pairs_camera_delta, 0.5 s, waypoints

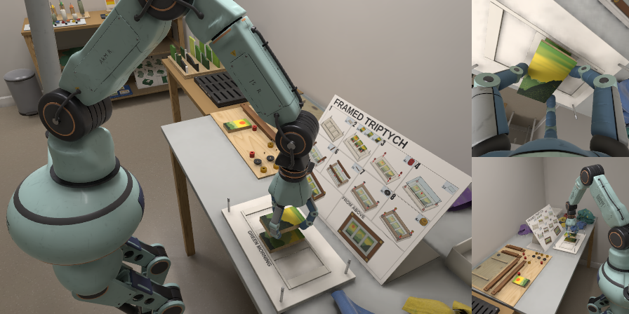R 121 157 787, 0 81 59, 40 54 -74, 69, tips 0 -47 146, 34 22 147, -35 22 146. Base. Camera 1478, -1 -81 -59

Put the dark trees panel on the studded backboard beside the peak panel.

position x=+32 y=+66 z=-46 rotation rx=-0.3 ry=+0.2 rz=-0.1 grip=-14 thumb thumb_x=+0 thumb_y=+17 thumb_z=-3 index index_x=-5 index_y=-10 index_z=-2 middle middle_x=+5 middle_y=-10 middle_z=-2 | base forward=+0 left=+0 turn_left=+0.0
